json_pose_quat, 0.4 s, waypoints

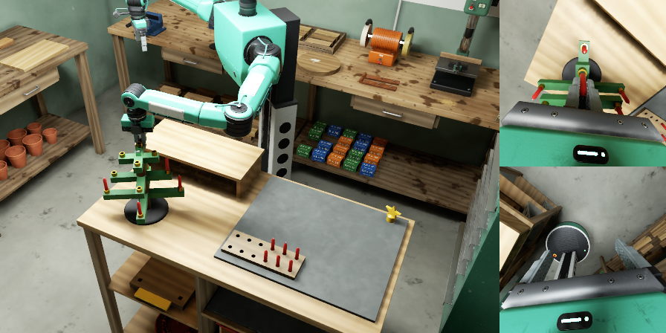R 462 -280 368, 0 0 -100, 0 -100 0, 110. L 629 330 249, 0 -1 -100, -90 44 0, 11. Base. Camera 881 1820 1319, -33 -71 -62, -91 41 2
{"right": {"position": [0.462, -0.280, 0.368], "rotation": [0.000, -1.000, 0.000, 0.001], "gripper": 0.110}, "left": {"position": [0.629, 0.330, 0.249], "rotation": [0.002, 0.528, -0.849, 0.003], "gripper": 0.011}, "base": [0.000, 0.000, 0.000]}

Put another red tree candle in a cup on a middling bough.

{"left": {"position": [0.630, 0.329, 0.228], "gripper": 0.000}}
